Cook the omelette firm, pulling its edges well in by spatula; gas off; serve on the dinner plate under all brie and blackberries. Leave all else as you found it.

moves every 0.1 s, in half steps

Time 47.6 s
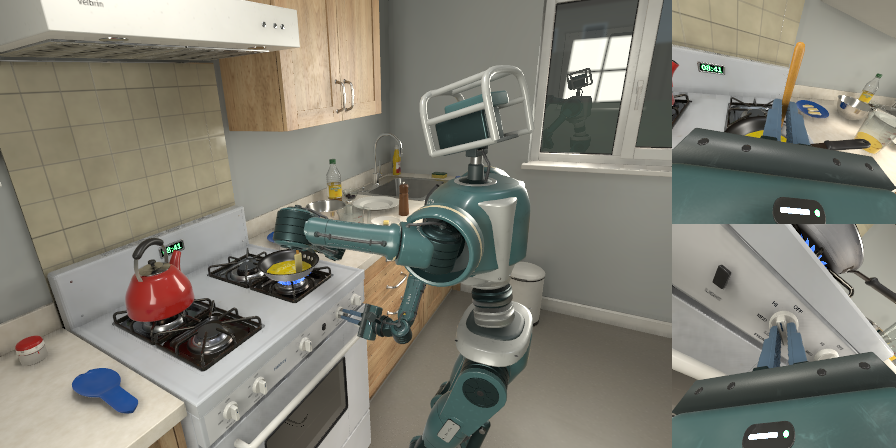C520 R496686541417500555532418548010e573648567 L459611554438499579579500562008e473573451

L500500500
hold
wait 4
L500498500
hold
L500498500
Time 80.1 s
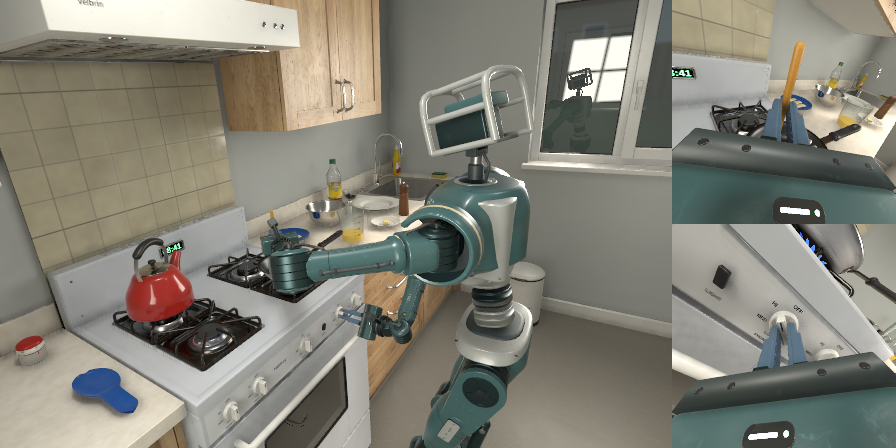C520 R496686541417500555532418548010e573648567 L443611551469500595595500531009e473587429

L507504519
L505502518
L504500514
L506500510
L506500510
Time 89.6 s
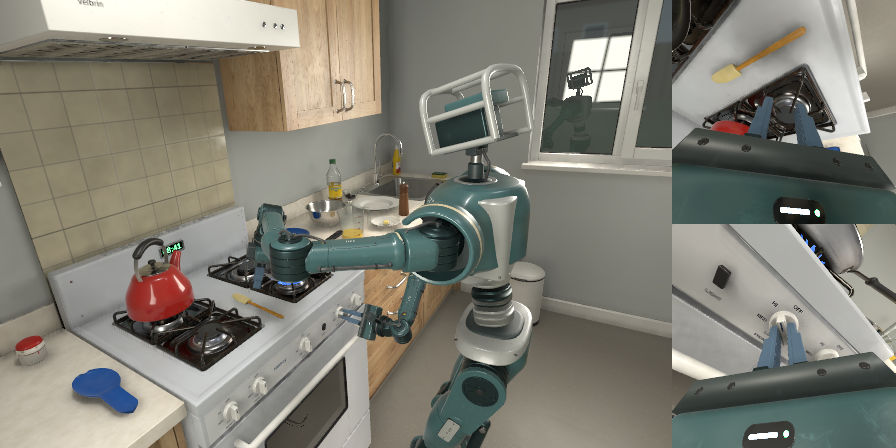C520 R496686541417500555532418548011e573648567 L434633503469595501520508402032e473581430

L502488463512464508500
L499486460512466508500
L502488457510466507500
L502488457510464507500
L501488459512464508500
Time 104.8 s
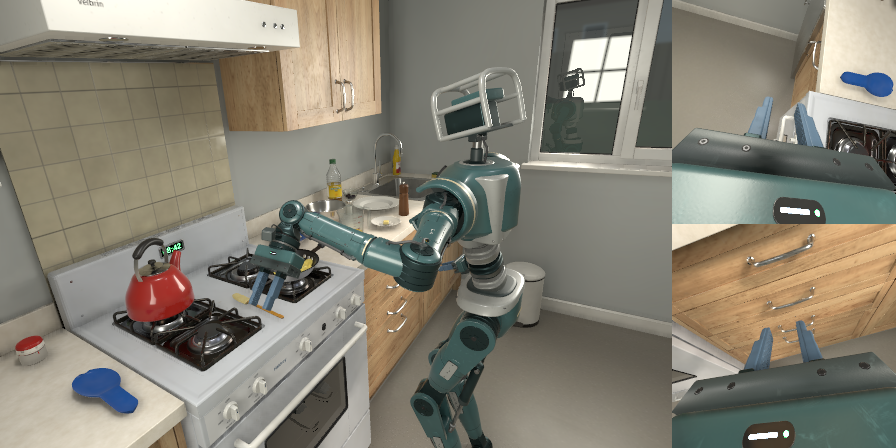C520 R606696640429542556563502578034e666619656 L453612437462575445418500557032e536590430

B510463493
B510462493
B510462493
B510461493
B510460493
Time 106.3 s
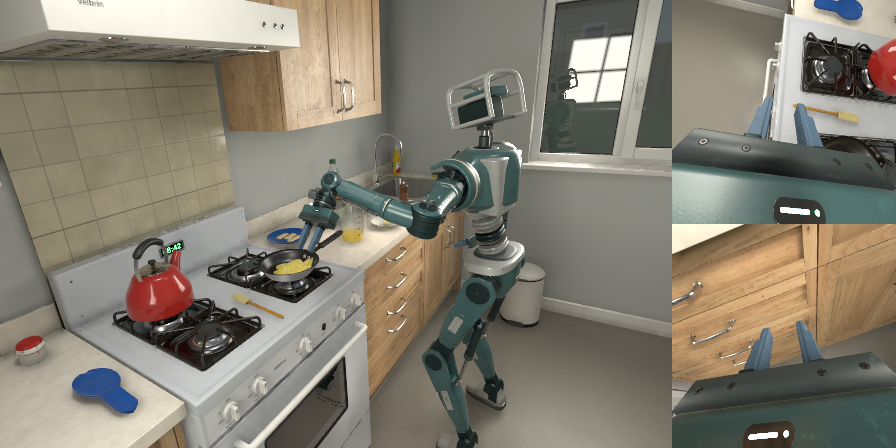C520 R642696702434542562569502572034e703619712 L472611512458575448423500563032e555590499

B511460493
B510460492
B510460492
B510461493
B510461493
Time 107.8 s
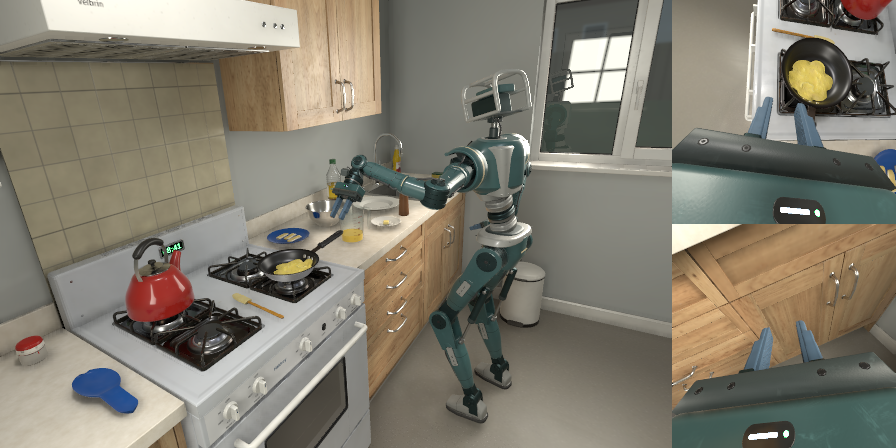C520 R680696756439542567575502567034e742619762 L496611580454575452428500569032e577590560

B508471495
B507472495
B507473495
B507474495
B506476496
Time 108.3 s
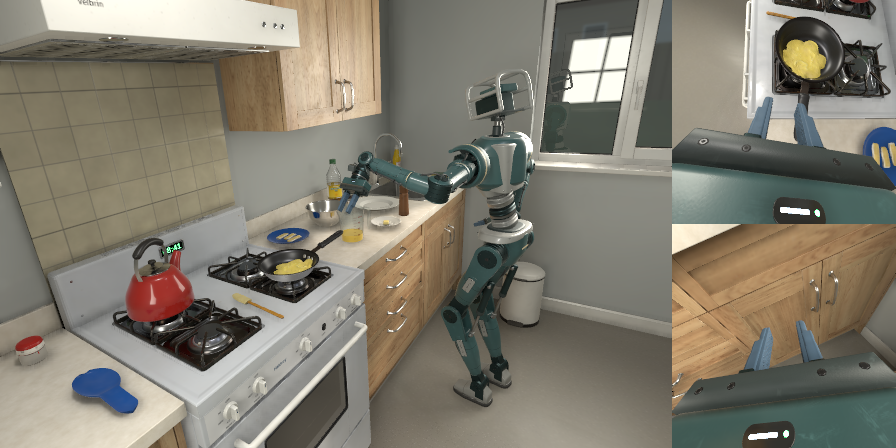C520 R690696769440542568576502565034e752619774 L502611596453575453429500570032e583590576

B506477496
B506479496
B505480496
B505481496
B505483497
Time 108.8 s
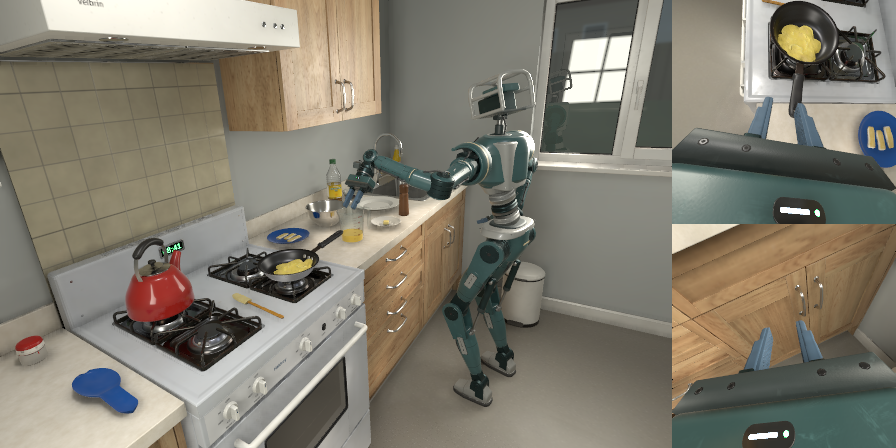C520 R697696779441542569577502564034e760619783 L507611609452575453430500572032e588590587

B504485497
B503486497
B503487498
B503489498
B503491498
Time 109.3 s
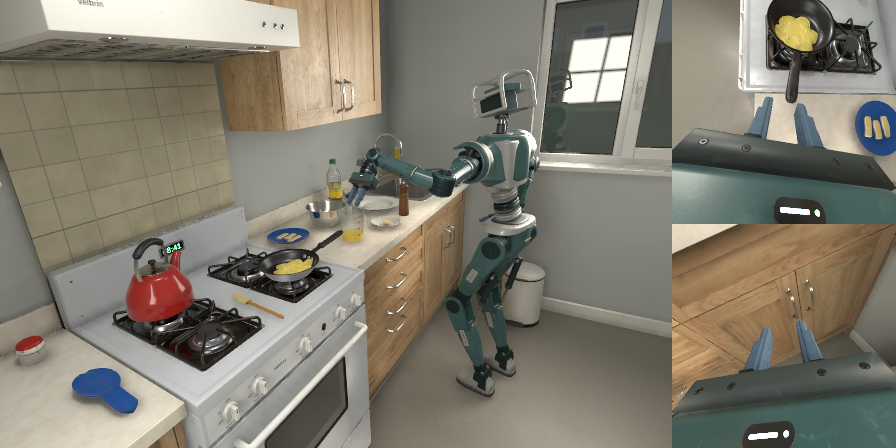C520 R702696785442542570577502563034e765619788 L511611616452574454431500572032e592590594

B502493499
B501494499
B501496499
hold
B501499500
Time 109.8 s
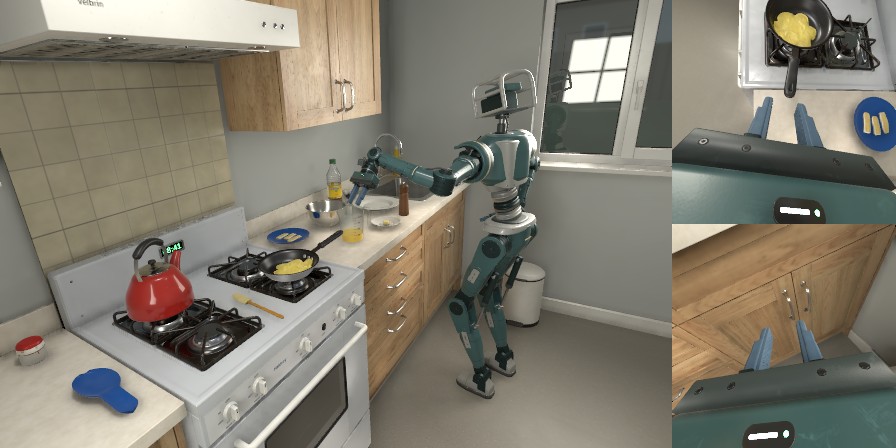C520 R704696787442542570578502563034e767619791 L512611619452575454431500572032e593590597

hold
hold
hold
hold
L486512490500500500523
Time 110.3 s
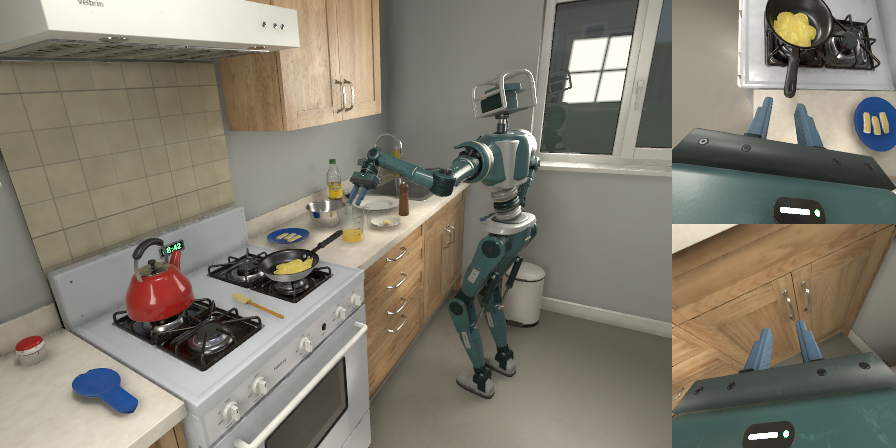C520 R704696787442542570578502563034e767619791 L511612619452575454431500572032e593590597

L471522477
L455534467
L445544458
L440546454
L442546455
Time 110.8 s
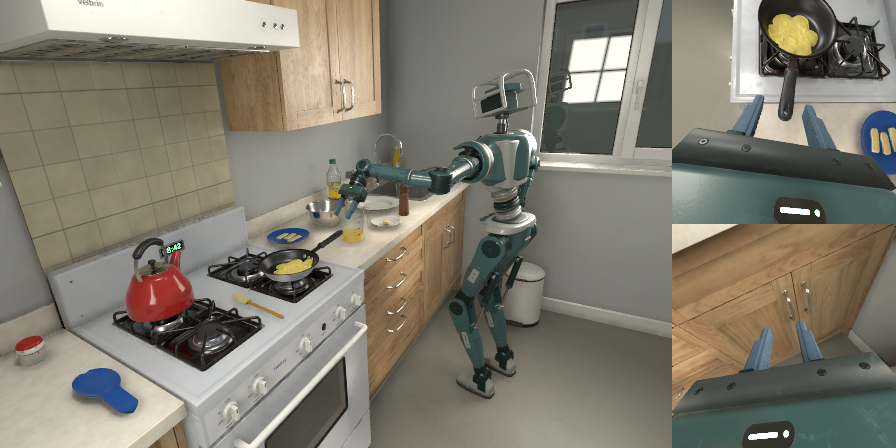C520 R704696787442542570578502563034e767619791 L498622608452575454431500572055e590588599

L442546457500502500500
L443544457
L454536464
L469526477
L483514487
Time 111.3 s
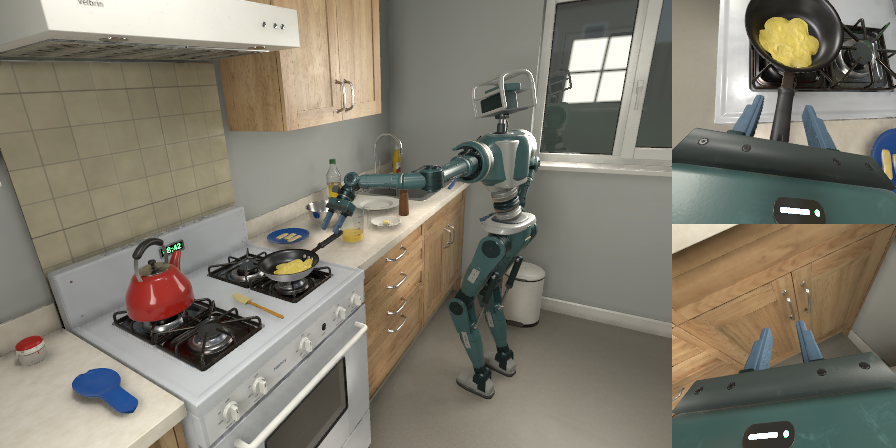C520 R704696787442542570578502563034e767619791 L486632599452575454431500573055e584587604

L491506493
L494502498
hold
L500500500
hold
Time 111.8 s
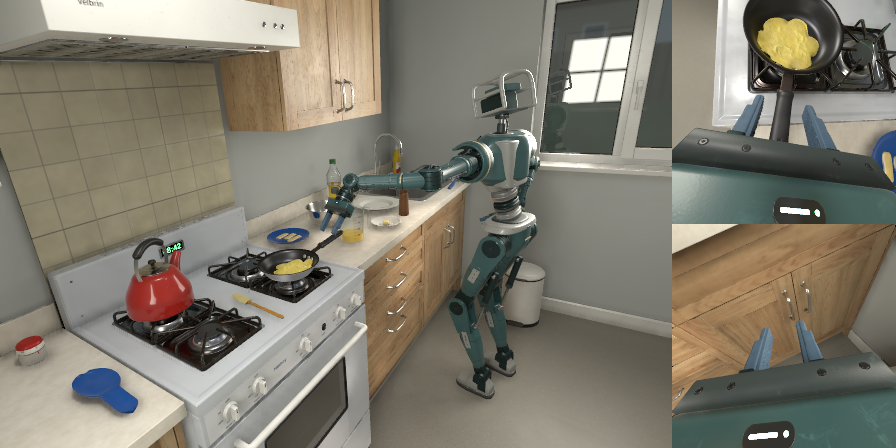C520 R704696787442542570578502563034e767619791 L485632599452575454431500573055e583587605

L500502500
L495510496
L488520492
L483530487
L480536484
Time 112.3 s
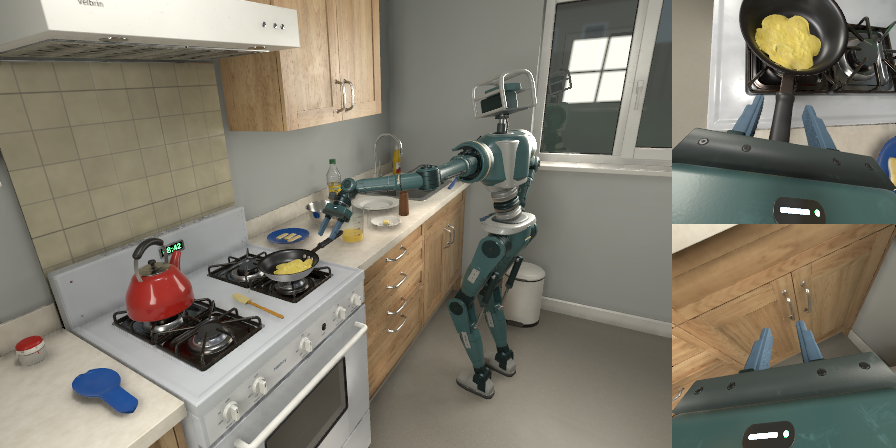C520 R704696787442542570578502563034e767619791 L482637597452575454431500573055e582587606

L480534484500498500500
L482532484
L483528487
L487522488
L490514491
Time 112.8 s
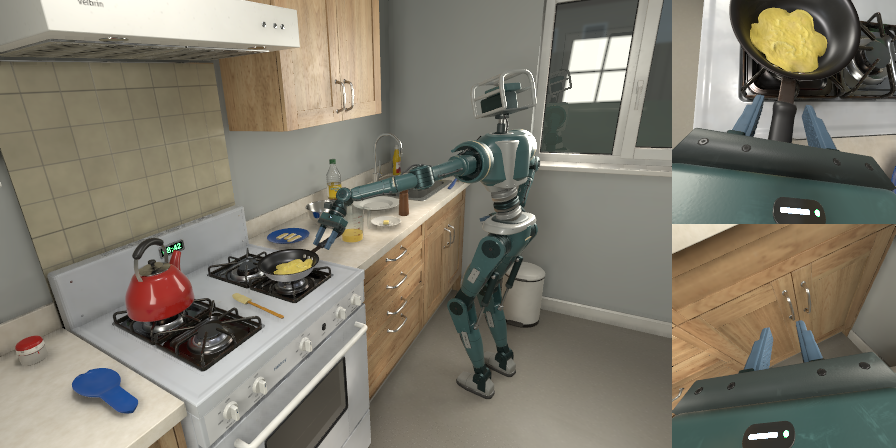C520 R704696787442542570578502563034e767619791 L477645593452575454430500572055e577587612

L493510494
L497506495
hold
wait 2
L500500500500500500460
L500500500500500500460
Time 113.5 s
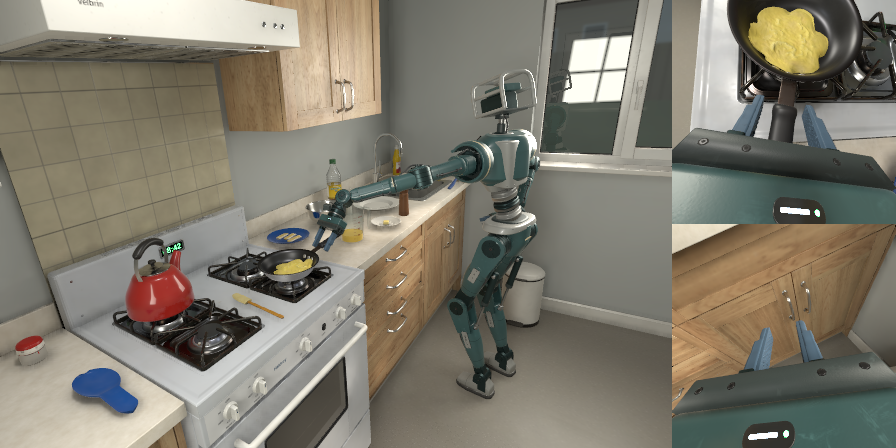C520 R704696787442542570578502563034e767619791 L477646592452575454430500572053e576587613

L500500500500500500460
L500500500500500500460
L500500500500500500465
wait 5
L500496500
L500492500
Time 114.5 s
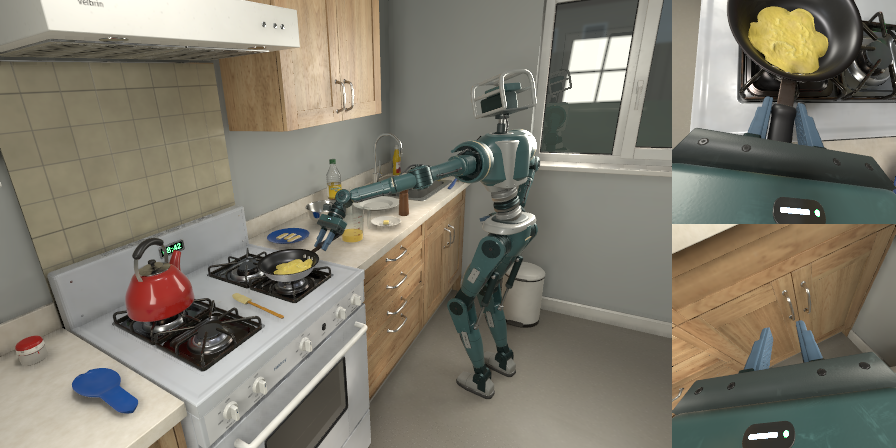C520 R704696787442542570578502563034e767619791 L477646592452575454431500572032e576587613

L500482500498500501500
L500470500497500503500
L498456499
L499448498494500507500
L500452500
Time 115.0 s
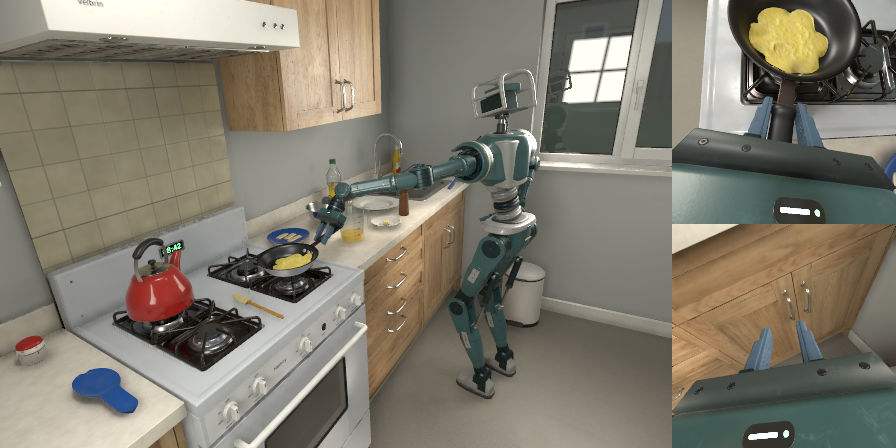C520 R704696787442542570578502563034e767619791 L477638592453575454430500572032e577586612

L500472500494500507500
hold
hold
L500496500495500505500
L500494500494500507500
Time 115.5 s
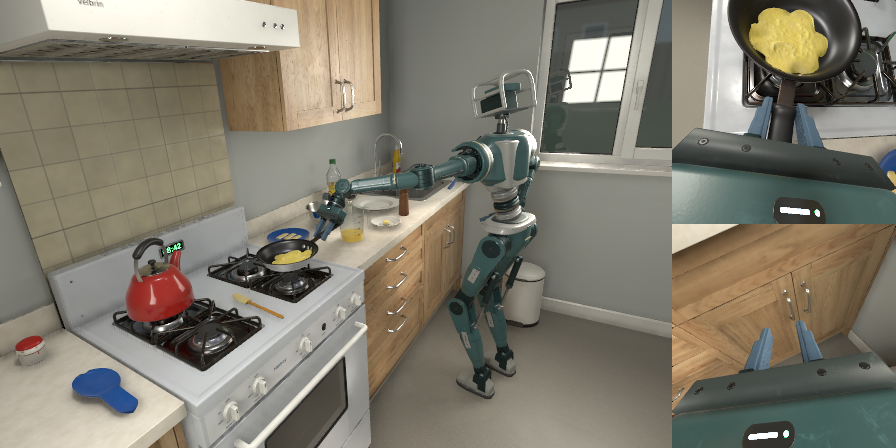C520 R704696787442542570578502563034e767619791 L477636592452574453430500572032e577586611

L500494500494500507500
L501494498494500507500
hold
hold
L509484521495502505500
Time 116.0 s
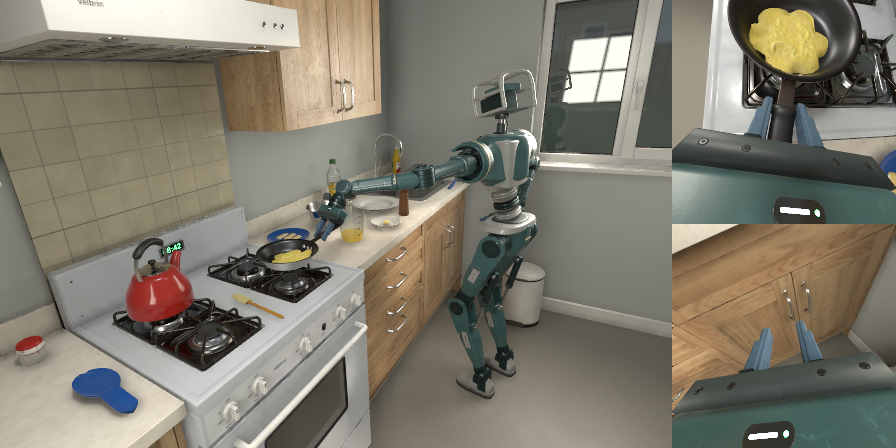C520 R704696787442542570578502563034e767619791 L477636592451573453431500572032e578586610

L519474545495504505500
L529462568496506505500e518506480
L537456581497506503500e519508483
L542454587497508503500e517504484
L542454589496510505500e511502491
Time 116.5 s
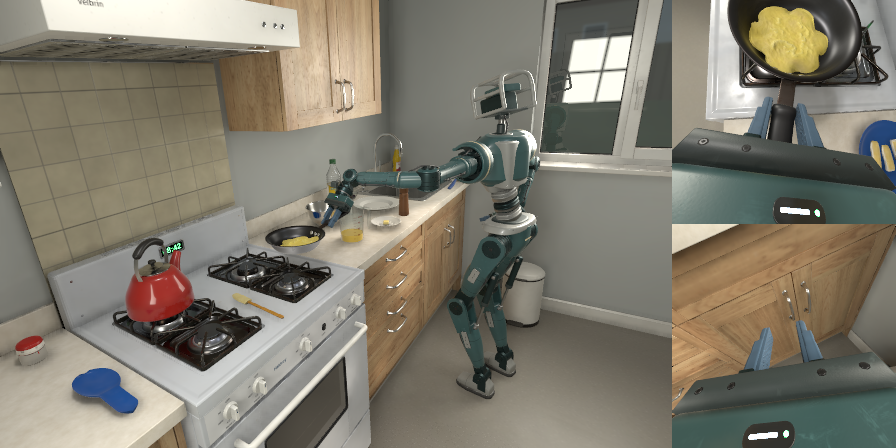C520 R704696787442542570578502563034e767619791 L484628607449573454433501574032e582587606

L542456589496508505500e503502497
L543456591499508504500
L545456592499508504500
L545458592497510503500
L547460592497510503500
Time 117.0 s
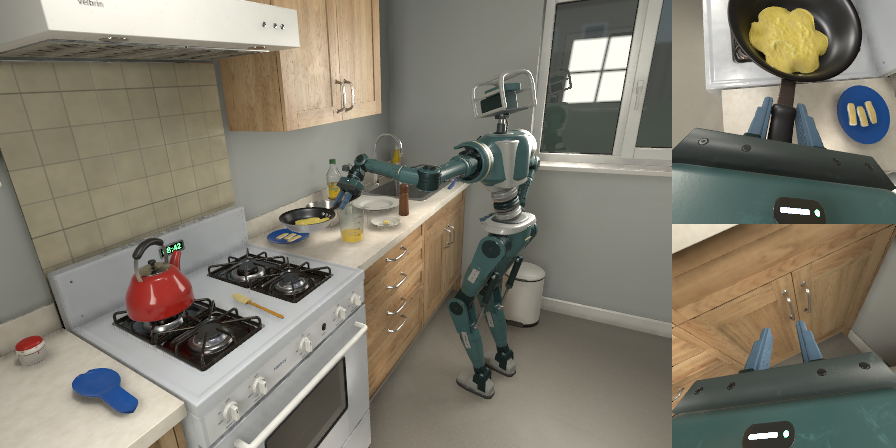C520 R704696787442542570578502563034e767619791 L497617633446573458439501580032e581587607

L547460592496508505500
L547460592496508505500
L547462592497510503500
L549464593499510504500
L551464593499508504500
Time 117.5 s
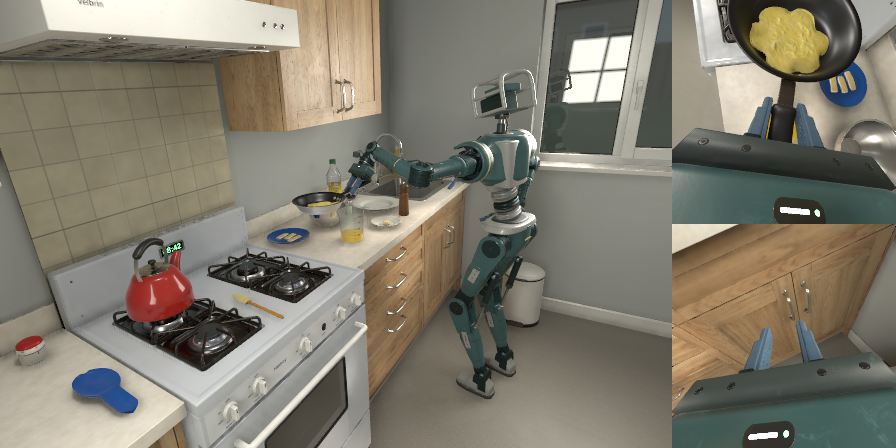C520 R704696787442542570578502563034e767619791 L510608657444574463445501584032e575584614

L553464594497508503500
L551466593497510503500e471476550
L551470591498510506500
L552470589498508506500e475462553
L554472588497510503500e480444557
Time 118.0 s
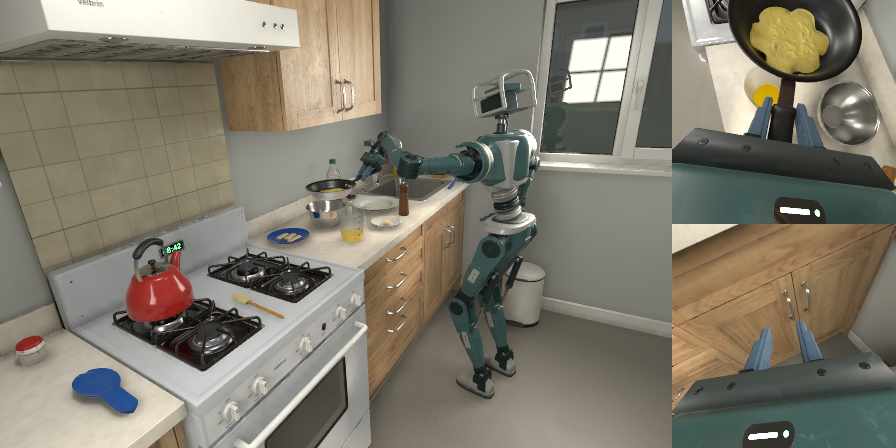C520 R704696787442542570578502563034e767619791 L522602679442574467451500587032e567577628

L554468590499510504500e486434558
L556472590498510506500e491432562
L558476591496508505500e497426570
L558476589497508503500e507420572
L560478590499510504500e515420571
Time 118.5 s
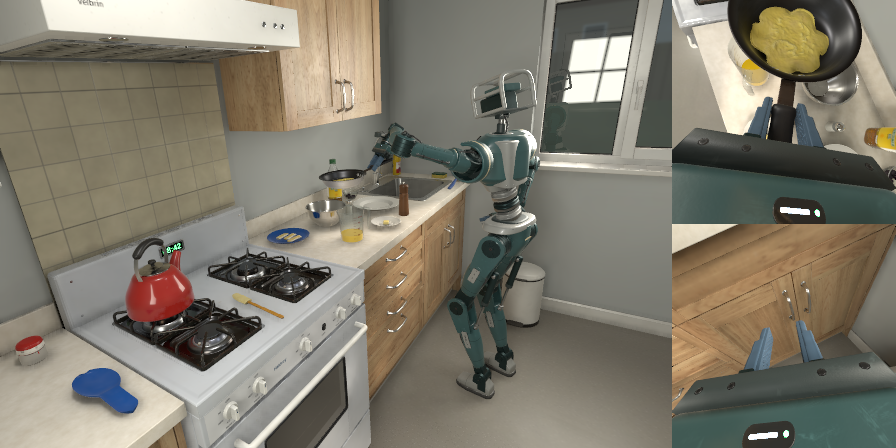C520 R704696787442542570578502563034e767619791 L538595706441576472459501591032e565558647

L561480588498510506500e522426577
L561482588498510506500e525436580
L563484588499510504500e529444581
L563486586499510504500e529458581
L564490584497508503500e529472581
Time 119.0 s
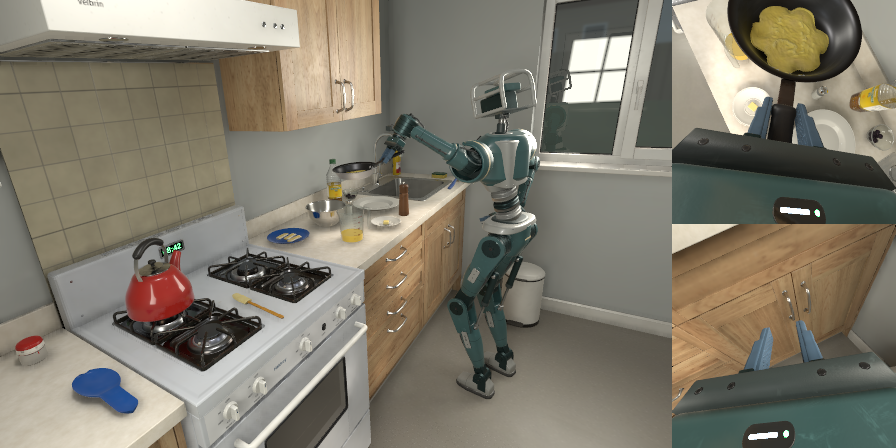C520 R704696787442542570578502563034e767619791 L555592729441577478466501594032e572543669

L566492585498510501500e536472581
L566494585499510502500e545468575
L568496583501510502500e545476575
L569500580499510502500e542490574
L569502580499510502500e542500574
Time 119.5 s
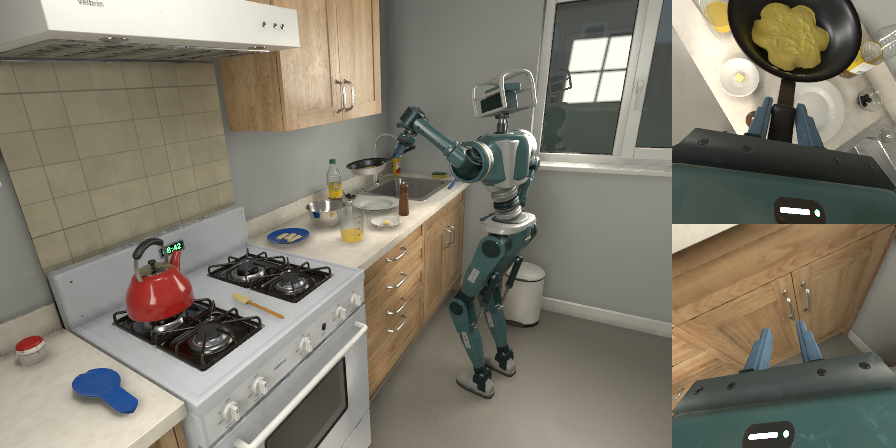C520 R704696787442542570578502563034e767619791 L573592752442580484475501597032e582538690

L570506578499510502500e543506570
L574510577500510500500e548508567
L573514572500510500500e551510564
L576518571501510498500e549516562
L577524567501510498500e550522560
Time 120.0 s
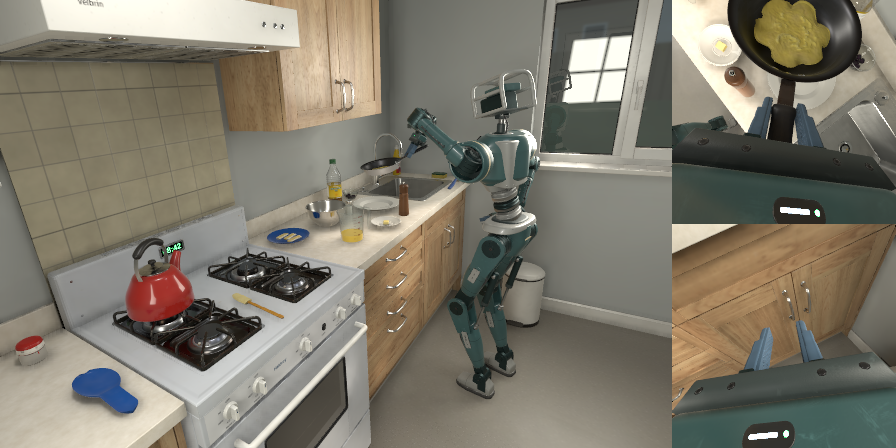C520 R704696787442542570578502563034e767619791 L592596773446583490484501599032e594542710

L580530564501510496500e548526553
L578538555500510494500e543528545
L580546547500512492500e539530540
L577558530500512492500e525530528
L573566514501512488500e512530518
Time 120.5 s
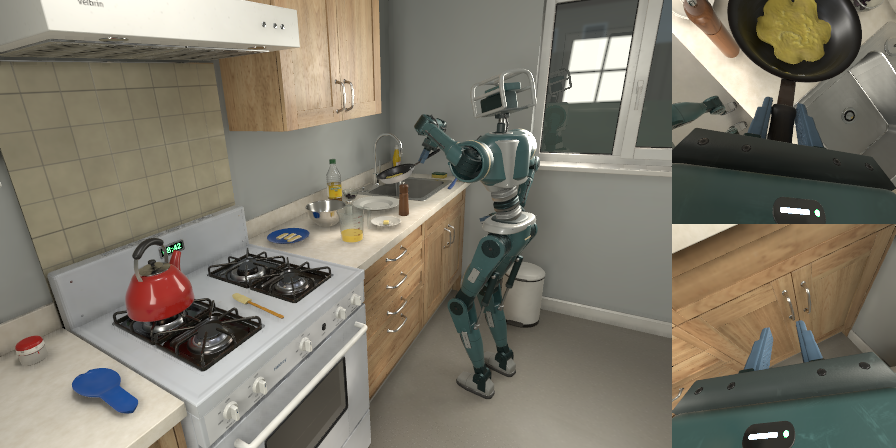C520 R704696787442542570578502563034e767619791 L614609787455589496495501600032e604551723

L557560495499508487500e490532506
L536546483498506491500e480524498
L514524485e487508494
L505506495499500504500e498500493
Le501494496
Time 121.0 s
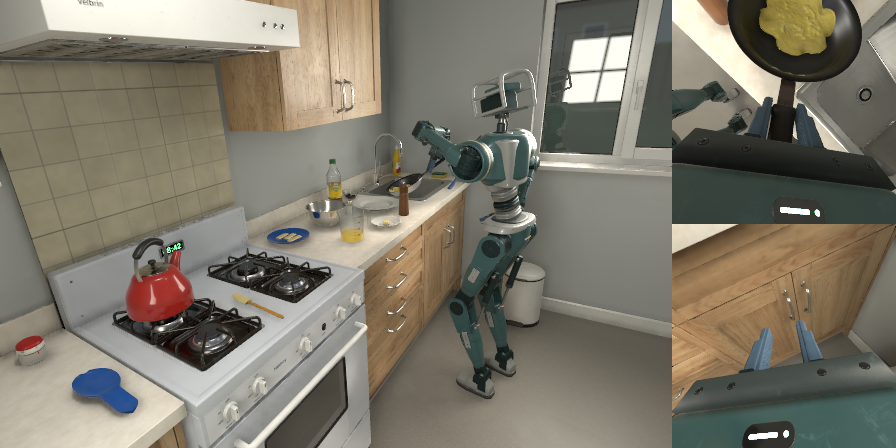C520 R704696787442542570578502563034e767619791 L622620785465594499500502600032e602557724

L500494500500500506500
L498494499502500507500
hold
hold
L499494498501500504500
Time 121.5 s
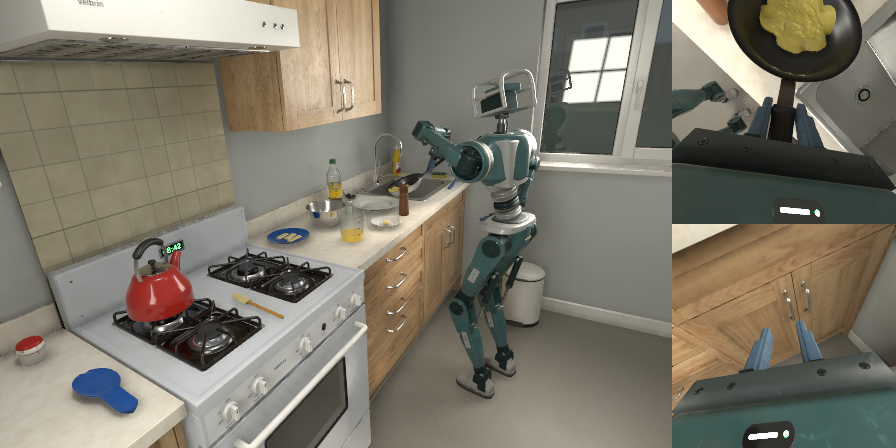C520 R704696787442542570578502563034e767619791 L622620785464593499500501600032e602557724

L494490498502500501500
L490484499502500494500
L484480500501500490500
L481480501499500487500
L479480500499500487500
